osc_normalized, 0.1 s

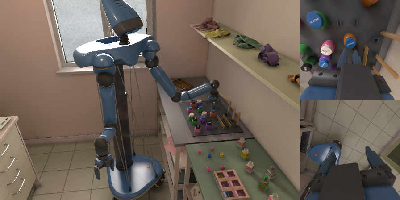R 336 -471 892, 5 -5 -100, 0 -100 5, 94. L 492 533 964, 8 8 -99, 79 61 11, 20. Base. Camera 1207 -936 1947, -61 61 -50, 71 70 -2

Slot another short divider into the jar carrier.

[0.000, 0.000, 0.000, 0.000, 0.000, 0.000, -1.00, 0.126, -0.056, -0.008, -0.048, 0.033, 0.091, 0.58, 0.000, 0.000, 0.000]
